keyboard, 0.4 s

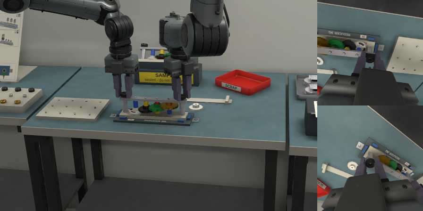R 45 607 1502, 0 100 0, -87 0 -50, 24. L -136 608 1540, 0 100 0, -96 0 27, 24. Base. Camera 693, -2 39 92, 100 4 0

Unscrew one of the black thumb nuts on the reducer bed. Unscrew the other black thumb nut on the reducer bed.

R> q50 x11 L> q50 x11
